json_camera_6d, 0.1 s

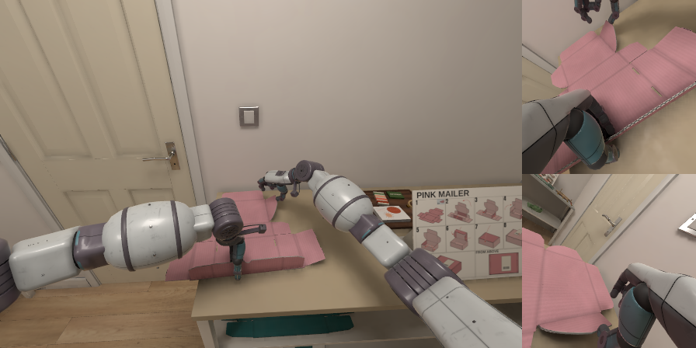R 44 91 964, -14 65 74, -82 -50 29, 39, tips 23 17 145, 22 99 146, 8 54 93. L -78 316 700, 3 99 16, 10 15 -98, 22, tips 22 -28 153, 29 -69 152, 6 -73 151. Base. Camera 1456, 0 -85 -52
{"right": {"position": [0.044, 0.091, 0.964], "rotation": [-0.563, 0.566, -0.603, -0.815, -0.501, 0.290], "gripper": 0.039, "thumb": [0.023, 0.017, 0.145], "index": [0.022, 0.099, 0.146], "middle": [0.008, 0.054, 0.093]}, "left": {"position": [-0.078, 0.316, 0.700], "rotation": [0.994, -0.049, 0.096, 0.102, 0.153, -0.983], "gripper": 0.022, "thumb": [0.022, -0.028, 0.153], "index": [0.029, -0.069, 0.152], "middle": [0.006, -0.073, 0.151]}, "base": [0.000, 0.000, 0.000]}

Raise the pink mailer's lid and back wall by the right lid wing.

{"right": {"position": [0.043, 0.091, 0.965], "rotation": [-0.565, 0.562, -0.604, -0.813, -0.504, 0.292], "gripper": 0.039, "thumb": [0.026, 0.018, 0.145], "index": [0.022, 0.099, 0.146], "middle": [0.008, 0.054, 0.093]}, "left": {"position": [-0.078, 0.330, 0.704], "rotation": [0.995, -0.044, 0.094, 0.099, 0.132, -0.986], "gripper": 0.028, "thumb": [0.022, -0.030, 0.153], "index": [0.030, -0.077, 0.154], "middle": [0.006, -0.079, 0.155]}, "base": [0.000, 0.000, 0.000]}
